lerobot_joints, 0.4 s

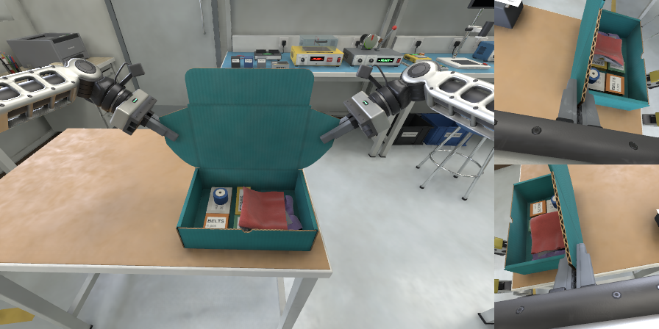R joints 83 44 -79 60 131 -79 -77, 563 -193 194, 1 77 -64, 100 -2 0, 3. L joints 90 39 -93 54 141 -78 -83, 572 182 195, -2 -77 -64, -100 2 0, 3. Torso joints 390. Base. Head 0 40. Camera 125 0 473, 77 0 -64, 0 -100 0
{"right_j1.pos": 82.8, "right_j2.pos": 43.6, "right_j3.pos": -79.2, "right_j4.pos": 60.3, "right_j5.pos": 131.0, "right_j6.pos": -78.6, "right_j7.pos": -76.6, "right_grip.pos": 2, "left_j1.pos": 89.7, "left_j2.pos": 39.3, "left_j3.pos": -92.9, "left_j4.pos": 54.1, "left_j5.pos": 141.2, "left_j6.pos": -78.2, "left_j7.pos": -83.3, "left_grip.pos": 2, "t1.pos": 390.2, "forward.pos": 0.0, "left.pos": 0.0, "turn_left.pos": 0.0, "pan.pos": -0.1, "tilt.pos": 40.0}

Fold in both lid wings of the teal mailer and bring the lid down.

{"right_j1.pos": 81.9, "right_j2.pos": 49.7, "right_j3.pos": -79.4, "right_j4.pos": 71.8, "right_j5.pos": 128.7, "right_j6.pos": -68.9, "right_j7.pos": -66.6, "right_grip.pos": 5, "left_j1.pos": 90.2, "left_j2.pos": 46.2, "left_j3.pos": -93.4, "left_j4.pos": 66.9, "left_j5.pos": 138.9, "left_j6.pos": -67.4, "left_j7.pos": -73.9, "left_grip.pos": 4, "t1.pos": 390.1, "forward.pos": -0.1, "left.pos": 0.0, "turn_left.pos": 0.0, "pan.pos": -0.2, "tilt.pos": 40.1}
